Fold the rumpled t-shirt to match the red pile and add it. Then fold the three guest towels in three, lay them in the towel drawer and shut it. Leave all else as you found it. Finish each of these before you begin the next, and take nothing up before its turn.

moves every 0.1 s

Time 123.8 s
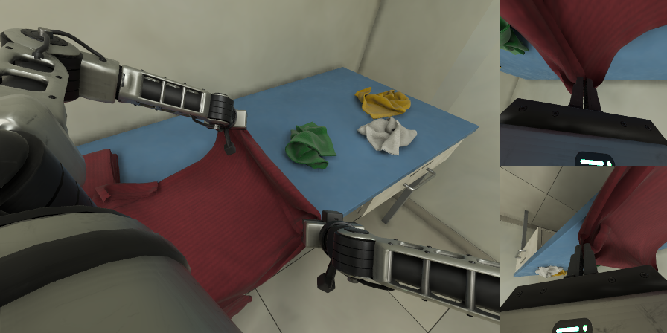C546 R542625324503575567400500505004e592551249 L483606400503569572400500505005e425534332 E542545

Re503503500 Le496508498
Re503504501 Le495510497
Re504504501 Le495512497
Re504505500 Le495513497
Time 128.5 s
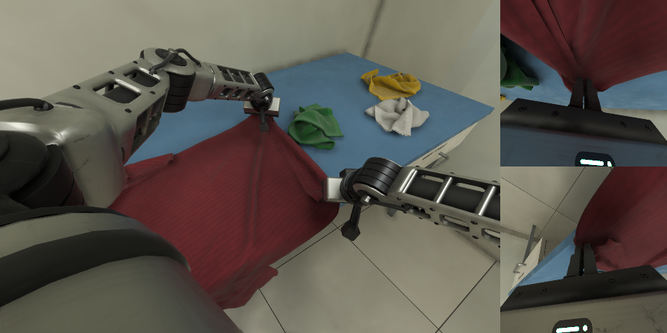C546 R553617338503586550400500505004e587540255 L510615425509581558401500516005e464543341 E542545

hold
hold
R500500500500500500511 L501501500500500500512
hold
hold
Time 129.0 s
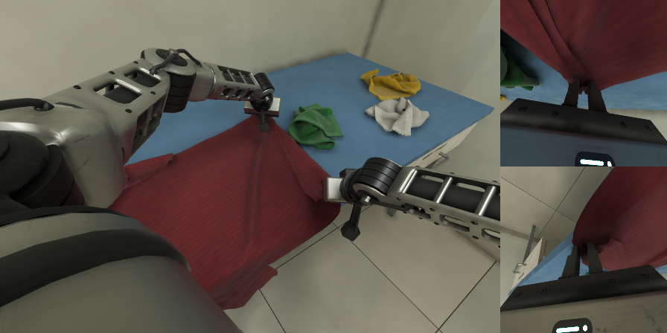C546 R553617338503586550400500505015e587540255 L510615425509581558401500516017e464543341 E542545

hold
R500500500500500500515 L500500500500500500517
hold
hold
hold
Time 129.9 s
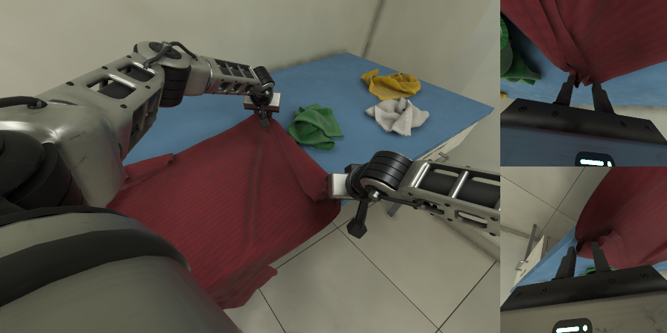C546 R554611337503586551400500505030e590537254 L510610425509581558401500516034e462540341 E542545

R504480495498502501505 L499482494498501500504
R503478493496505501500 L496480484496502501500
R502477492495507501507 L494478476495502501504
R503477491494508501500 L494478474494501501500
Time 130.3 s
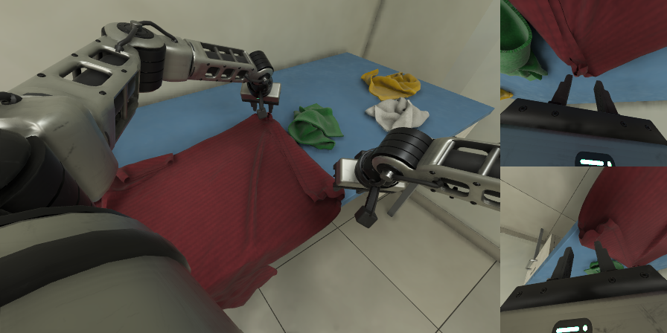C546 R556601334505589545401499513040e592530253 L508601418510584553402500519042e454534341 E542545

R503477491494509501505 L494478474493501501504
R503476492494509501500 L494478474493502502500
R503476491494508501505 L494478474493502502504
R503477491494508501500 L494478474493501501500
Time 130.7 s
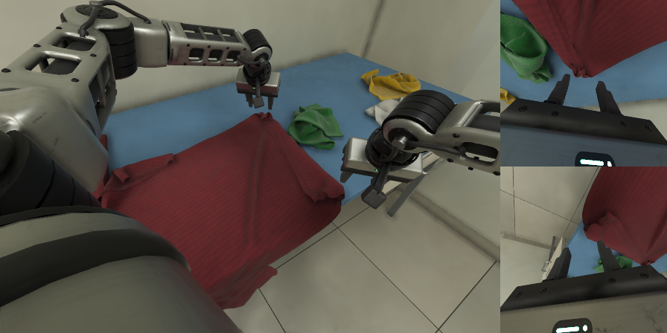C546 R557592330509593537403500525050e592523252 L506592407509589545402500521050e445528340 E542545

R502482493496506501500 L496483480495501501500e490488497
R500492497498503500500 L498493491e495494498
R500499500 Le500499500
hold
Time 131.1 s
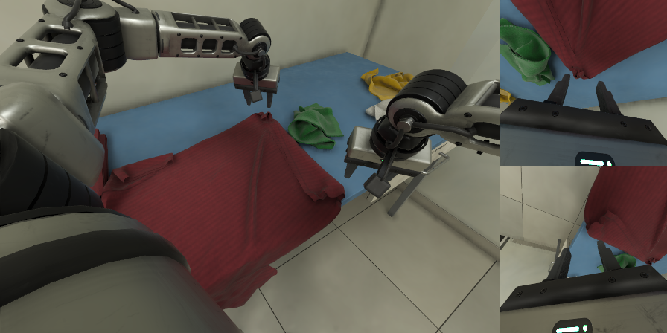C546 R558587329511594532405500530050e591520252 L505587402509590542402500521050e442525339 E542545

hold
R512497481499502501500 L497496488498503501500
R523493463497505502500 L494492478495506502500
R528490456496505503500 L493490474495506503500
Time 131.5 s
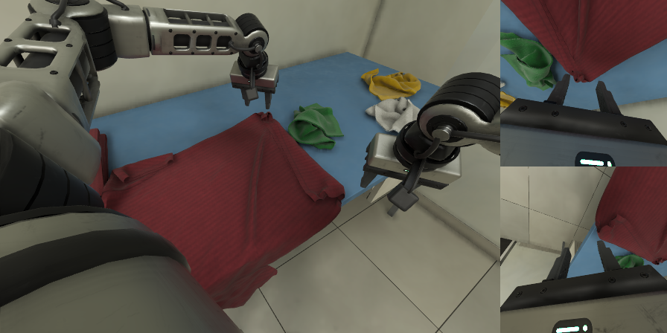C546 R564585318510595529406499535050e597518246 L504585396510592537404499527050e439524338 E542545

R527491456496505503500 L493491474495506503500
R527491456496505502500 L493492475495506503500
R526491456495505502500e521490461 L493491475495506503500
R526491456495506502500e518491460 L493491475494506502500
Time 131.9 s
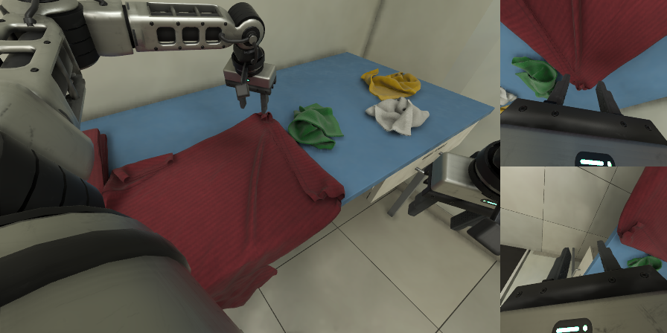C546 R576581299509597523409499542050e609514229 L501581384509595529407498536050e433523335 E542545

R527491456495506503500e517495457 L493492475494506502500
R527491456496505503500e515497454 L493491475495507503500
R527491456496505502500 L493491475495507503500
R526492456495505502500 L493491474494506503500
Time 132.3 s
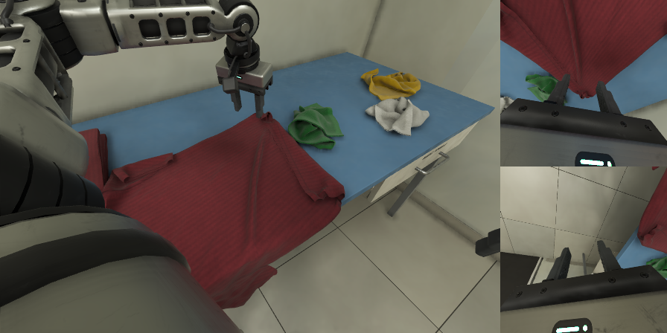C546 R589577280507598517413498549050e616513210 L498577373508598520411497546050e428523333 E542545

R526491457495505502500 L493491475495506503500
R527491457495505502500 L492492475495506503500
R527491456496505502500 L492492475494506503500
R526491456496506503500 L493491475495506503500
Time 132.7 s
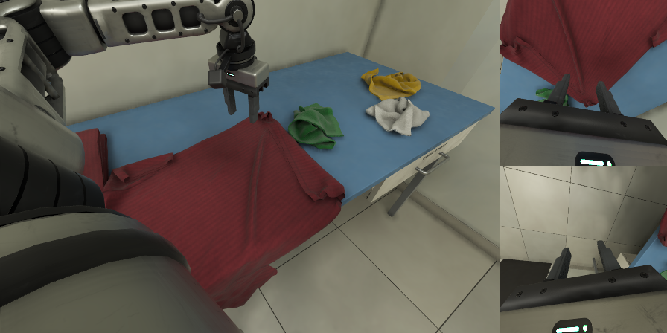C546 R601573261505599510417498556050e618515189 L494573362505599512416498554050e424523331 E542545

R526491457495506503500e494505458 L493491475495506503500
R527491457495505502500 L492491475494506503500
R526491457495505502500 L492491475494506502500
R526491457496505502500 L493491475495506502500
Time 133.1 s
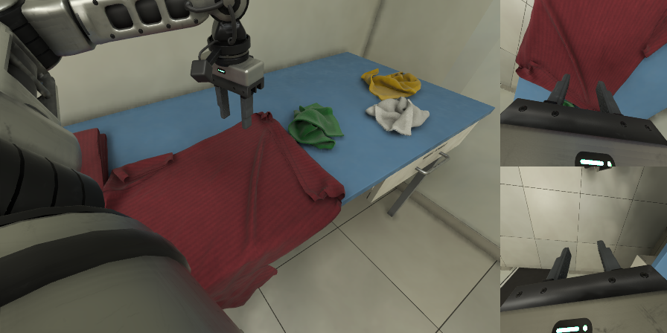C546 R613569242501600503422499563050e615519171 L491569350502600504421499562050e421523329 E542545

R525491460496505502500 L493492477495506503500
R516494475 L496495486
hold
hold
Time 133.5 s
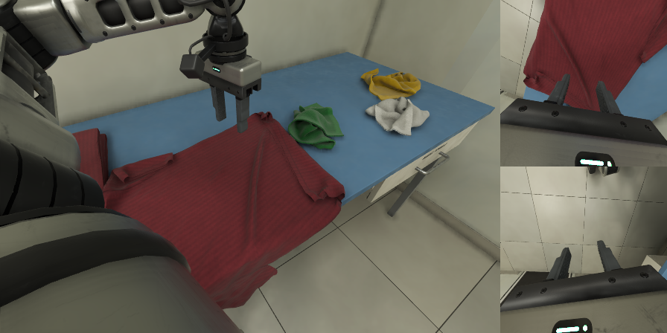C546 R618567234500600501424499565050e612523162 L490567345500600500424500565050e420523329 E542545

L500500500
B500500499
L500500500 B500500490
B500500475
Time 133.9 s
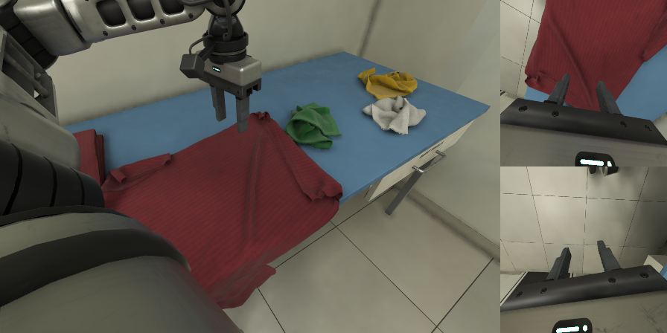C546 R618567234500600500424500565050e613522163 L490567345500600500424500565050e419523328 E542545

R500501499500501500500 L501500500 B500500458
R500501498 L501500500500501500500 B500500445
L501500500 B500500438
B500500437
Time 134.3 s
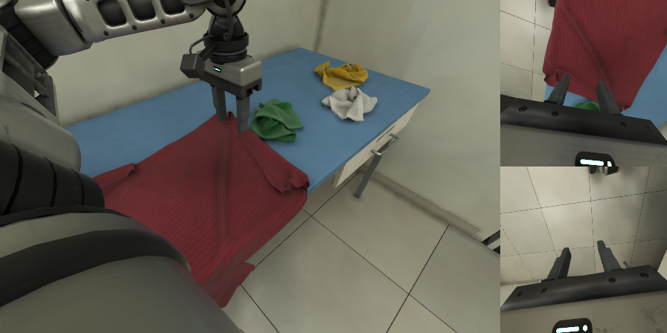C546 R618567233500600500425500566050e613523165 L490567345500600500425500566050e418523327 E542545

R500499500 B500500441
B500500451
R500500500 B500500466
R500500501 L499500500 B500500484
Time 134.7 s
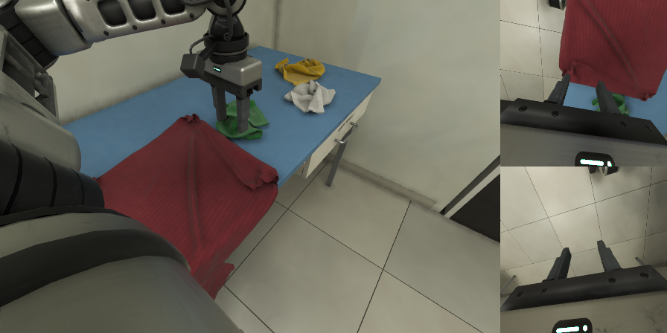C546 R618567233500600501425500566050e612523162 L490567345500600500425500566050e421523329 E542545

R500500502 L498500500 B505500497
B516500501
B529500501
B542500500
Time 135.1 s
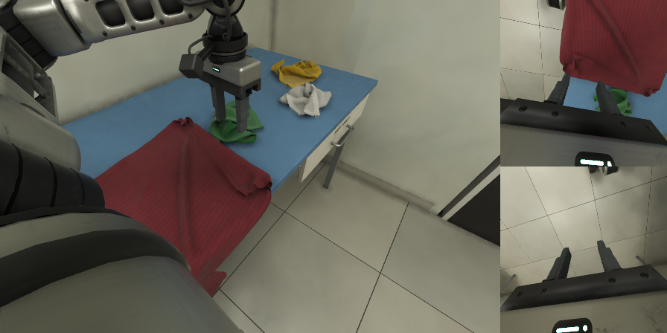C546 R618567234500600501425500566050e611522161 L490567345500600500425500566050e419523327 E542545

B551500500
B557500499
B560500499
B559500500
